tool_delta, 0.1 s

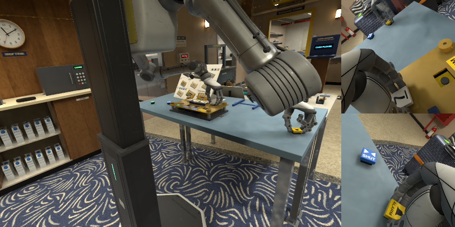R 488 327 612, 0 100 0, 97 0 -24, 27, tips 15 30 134, 26 73 135, 7 73 135, -11 47 60. L 235 282 953, 0 100 0, -70 0 71, 31, tips 15 -27 134, 27 -73 136, 7 -74 136, -11 -46 60. Base. Camera 1196, -3 33 94, 100 9 0

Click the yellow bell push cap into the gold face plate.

R500500500500500500485t500519494i499490498m500490497r500499500 L500499494500500500506t499504500i500497500m500497500r500500500
